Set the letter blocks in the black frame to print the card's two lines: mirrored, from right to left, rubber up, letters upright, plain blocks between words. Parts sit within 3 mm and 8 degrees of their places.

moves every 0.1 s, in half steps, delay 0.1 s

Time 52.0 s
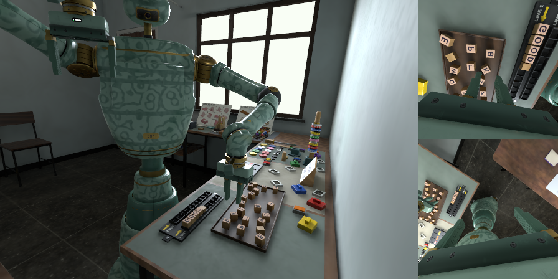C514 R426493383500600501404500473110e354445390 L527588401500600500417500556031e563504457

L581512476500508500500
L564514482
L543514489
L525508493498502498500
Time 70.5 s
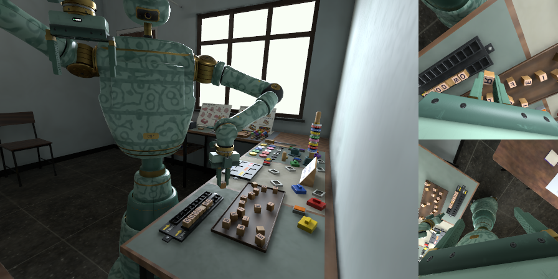C514 R426493383500600500404500473110e354445390 L517589432500600500598500522021e569500470

L466514477500576502500
L471518480500568502500
L478518484498556502500
L485514489498536500500
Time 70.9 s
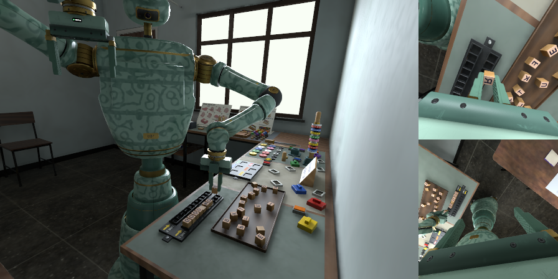C514 R426493383500600501404500473110e354445390 L510592426500600500594500467021e565504461

L490508494500520500500
hold
L498500500500502500500
hold
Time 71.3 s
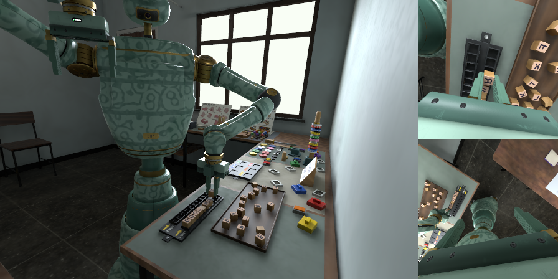C514 R426493383500600501404500473110e354445390 L508595425500600500587500450021e563505459

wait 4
L502504500
L502512498
L500522498
L500528500
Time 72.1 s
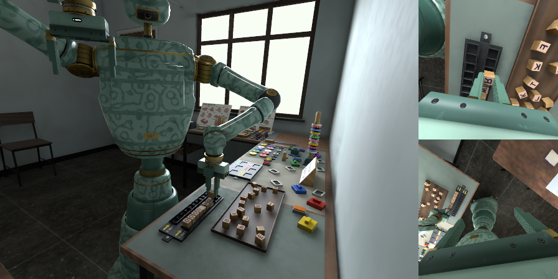C514 R426493383500600501404500473110e354445390 L508596424500600500587500450021e563506458

L500524500
L498516500
L498512500
L500512502
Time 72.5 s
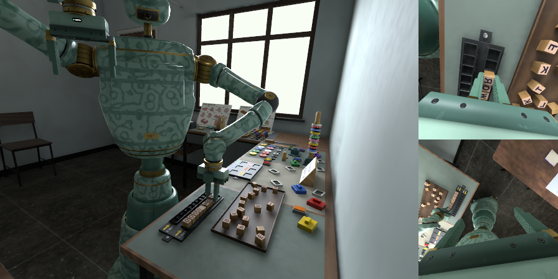C514 R426493383500600501404500473110e354445390 L508601424500600500587500450021e561509458

L500508502
L500504500
hold
hold
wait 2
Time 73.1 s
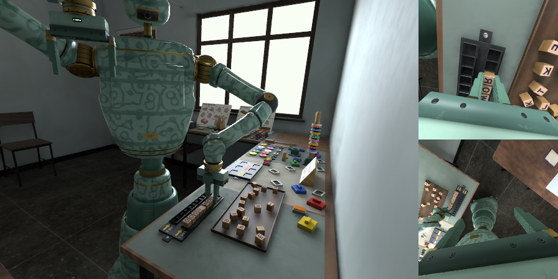C514 R426493383500600501404500473110e354445390 L508602424500600500587500450021e561510458

hold
L500500500
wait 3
L500500500500500500510
hold
hold
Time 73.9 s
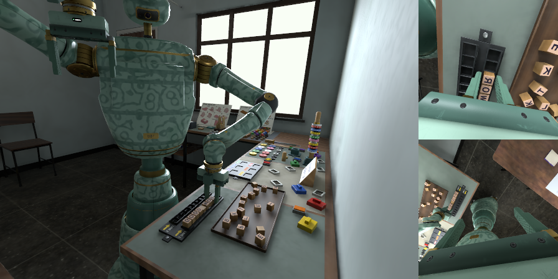C514 R426493383500600501404500473110e354445390 L508603424500600500587500450031e561510458

hold
L500490502
L500468502
L505454495500496500500
L516456480500488500500
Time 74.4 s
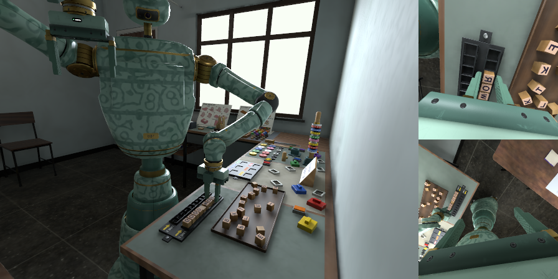C514 R426493383500600501404500473110e354445390 L508600424500600500587500450031e562508458

L529466465500474500500
L539474453500460500500
L545482445500450500500
L549490444500446500500
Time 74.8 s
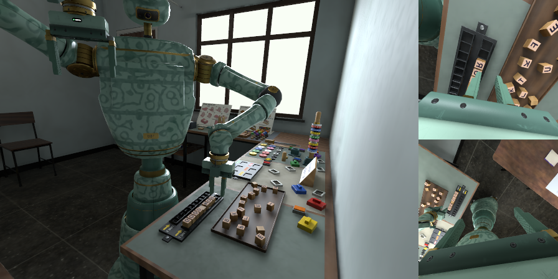C514 R426493383500600501404500473110e354445390 L514592417500600500594500467031e564503458

L547494445500446498500
L541500452500454498500
L531504463500464500500
L521504475500478500500
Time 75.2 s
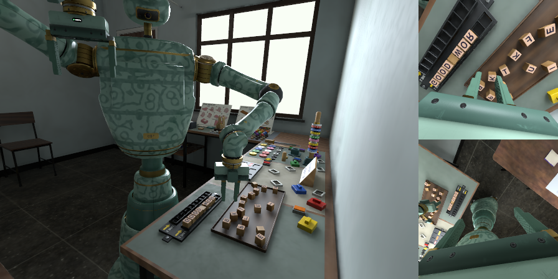C514 R426493383500600501404500473110e354445390 L524591406500600500600500505031e564501456

L513504485500490498500
hold
hold
hold
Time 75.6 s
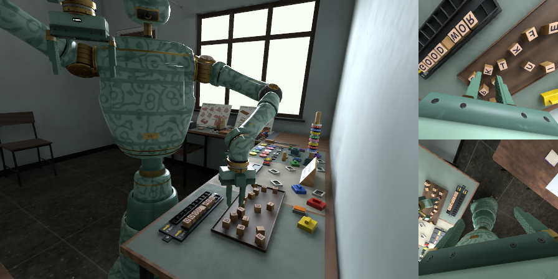C514 R426493383500600501404500473110e354445390 L527592402500600500599500516031e563502455

hold
hold
L500514500500498500500
L500530500500496502500
L500540500500496502500
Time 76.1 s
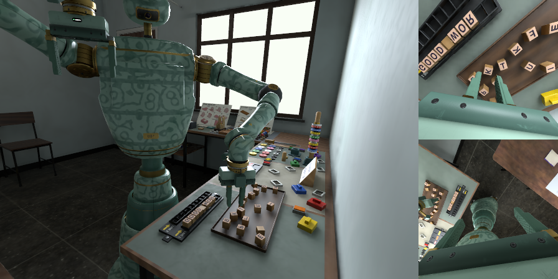C514 R426493383500600501404500473110e354445390 L527593402500600500599500516031e562502455

L500542500
L500536500
L498526500
L500514502
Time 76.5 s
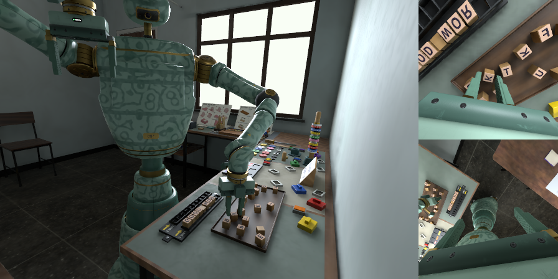C514 R426493383500600501404500473110e354445390 L527601401499600501598501518031e560507454

hold
hold
L500498500498500498482
hold
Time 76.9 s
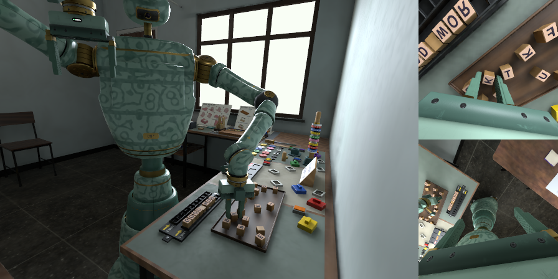C514 R426493383500600501404500473110e354445390 L527603402500600500598500518031e559508454

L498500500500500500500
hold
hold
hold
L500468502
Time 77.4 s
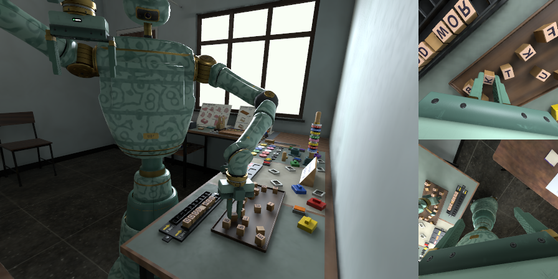C514 R426493383500600501404500473110e354445390 L527603401500600500598500518021e559508454

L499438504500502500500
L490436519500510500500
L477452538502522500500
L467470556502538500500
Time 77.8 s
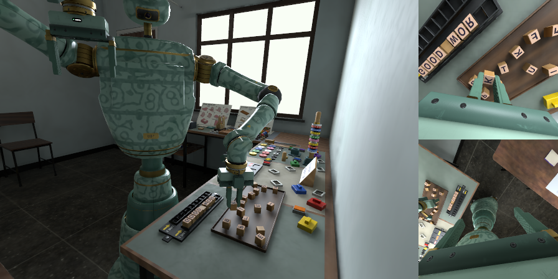C514 R426493383500600501404500473110e354445390 L525592404500600499599500512022e563503456

L460484570500550502500
L457496577500554502500e511496522
L457504575500556500500
L462514563502550500500
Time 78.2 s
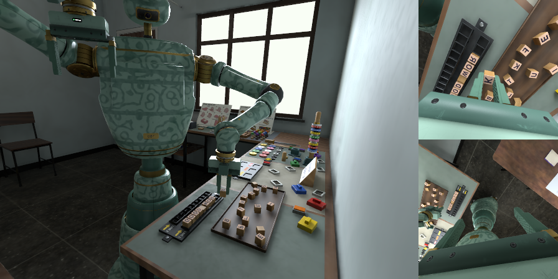C514 R426493383500600501404500473110e354445390 L517590419500600499597500476021e566501461

L470522549502540502500
L480522533500526502500
L488516521500514500500
hold
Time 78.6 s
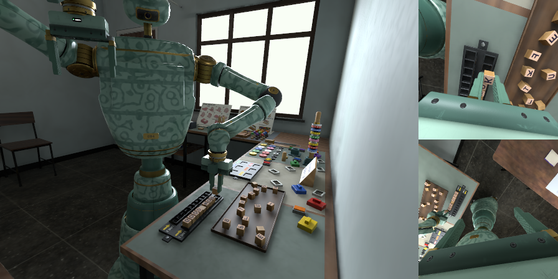C514 R426493383500600501404500473110e354445390 L511594429500600500587500451021e566504463

hold
hold
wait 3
L500506500
L500512500500502500500
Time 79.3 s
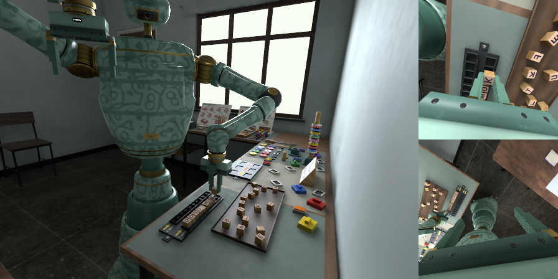C514 R426493383500600501404500473110e354445390 L511595429500600500587500450021e565505463

L500522500
L500526500
L500522502
L498516500
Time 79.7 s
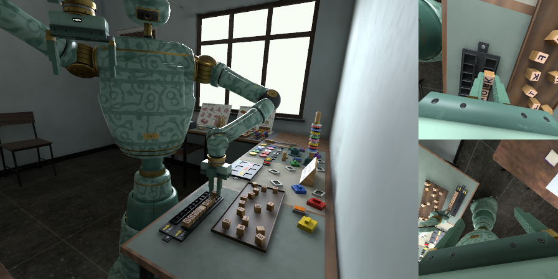C514 R426493383500600501404500473110e354445390 L511599429500600500586500449021e564507462

L500514500
L500514500
hold
L500502500
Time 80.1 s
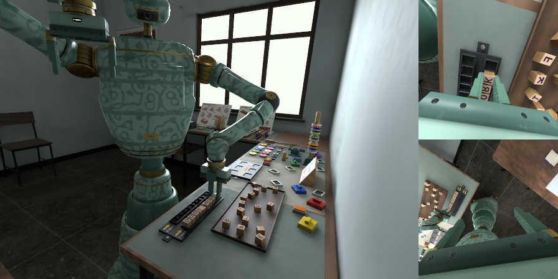C514 R426493383500600501404500473110e354445390 L511602429500600500586500449021e563509462

hold
hold
L500500500
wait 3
L500500500500500500510
hold
hold
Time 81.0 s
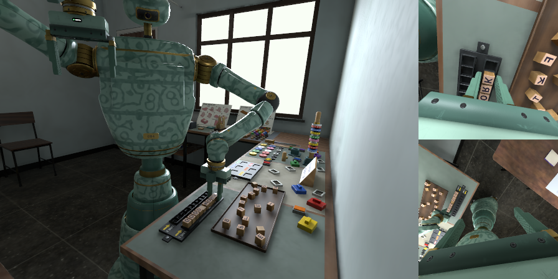C514 R426493383500600501404500473110e354445390 L511602429500600500586500449031e563509462

hold
L500490500
L500468502
L503456503500494500500
L511462506500480500500
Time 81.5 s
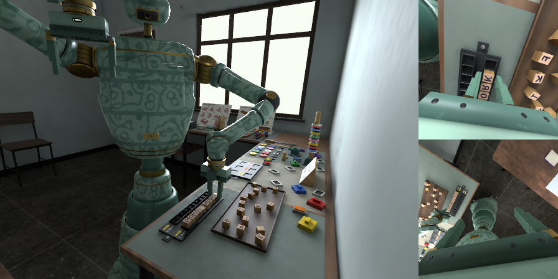C514 R426493383500600501404500473110e354445390 L511600429500600500586500449031e564507463

L522474509500462500500
L532480514500440500500
L536482517500426500500
L536484517500420498500
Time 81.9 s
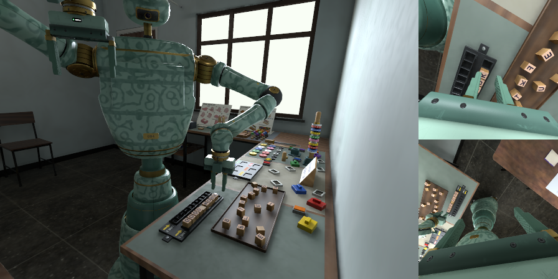C514 R426493383500600501404500473110e354445390 L515593431500600500597500475031e568503468

L536488517500420498500
L538488516500420500500
L541490518500420500500
L541490518500420500500
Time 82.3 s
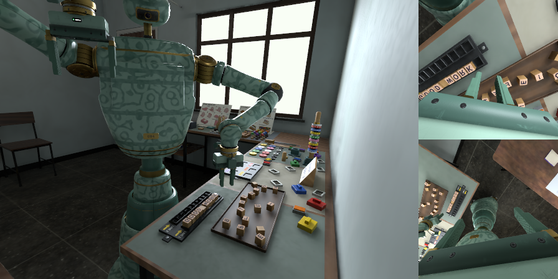C514 R426493383500600501404500473110e354445390 L524590434500600500594500534031e571499477

L541492518500420498500
L540494516500420498500
L540496516502420500500
L540496516502420500500
